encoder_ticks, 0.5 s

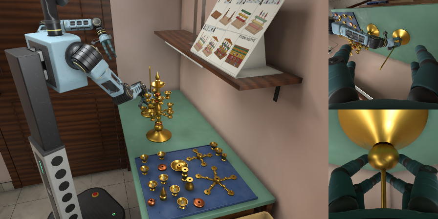R joints 34 -1 -48 54 -1 -44 -51, 621 -5 77, 64 14 -75, -21 98 0, 47, tips 19 -31 131, 19 32 131, -19 6 125, -19 -6 125. L joints 116 67 -111 103 132 -72 -95, 460 201 420, -2 -59 -81, 56 66 -50, 112, tips 19 66 131, 19 -66 131, -19 -66 131, -19 66 131. Torso joints 850. Base. Camera -369 -1130 782, 63 63 -45, 71 -71 -1
2434,2035,1505,2660,2040,1545,1462,47,19,-31,131,19,32,131,-19,6,125,-19,-6,125,3370,2808,788,3217,3549,1225,970,112,19,66,131,19,-66,131,-19,-66,131,-19,66,131,850,0,0,2048

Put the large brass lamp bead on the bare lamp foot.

2418,2035,1509,2688,2007,1514,1500,84,19,-49,130,19,51,131,-19,40,131,-19,-40,131,3371,2808,788,3218,3548,1225,971,112,19,66,131,19,-66,131,-19,-66,131,-19,66,131,850,0,0,2048
